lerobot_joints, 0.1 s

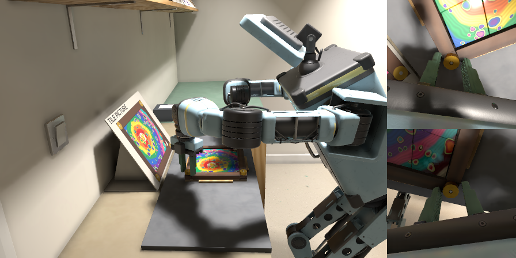R joints 110 36 -79 131 88 -99 65, 359 -118 57, 0 0 -100, 50 -87 0, 35. L joints 129 28 -102 90 -82 83 -65, 549 133 56, 0 0 -100, -81 59 0, 35. Torso joints 375. Base. Camera 410 1130 558, 11 -94 -33, -99 -9 -5
{"right_j1.pos": 110.3, "right_j2.pos": 35.8, "right_j3.pos": -78.7, "right_j4.pos": 131.4, "right_j5.pos": 88.4, "right_j6.pos": -99.3, "right_j7.pos": 64.9, "right_grip.pos": 32, "left_j1.pos": 128.5, "left_j2.pos": 28.4, "left_j3.pos": -101.7, "left_j4.pos": 90.4, "left_j5.pos": -81.9, "left_j6.pos": 82.8, "left_j7.pos": -65.1, "left_grip.pos": 32, "t1.pos": 374.9, "forward.pos": 0.0, "left.pos": 0.0, "turn_left.pos": 0.0}

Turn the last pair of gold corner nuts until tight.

{"right_j1.pos": 110.9, "right_j2.pos": 35.7, "right_j3.pos": -79.5, "right_j4.pos": 131.2, "right_j5.pos": 88.6, "right_j6.pos": -99.0, "right_j7.pos": 37.0, "right_grip.pos": 32, "left_j1.pos": 129.8, "left_j2.pos": 28.1, "left_j3.pos": -103.4, "left_j4.pos": 90.4, "left_j5.pos": -80.7, "left_j6.pos": 81.7, "left_j7.pos": -37.6, "left_grip.pos": 32, "t1.pos": 374.8, "forward.pos": -0.2, "left.pos": 0.1, "turn_left.pos": 0.0}
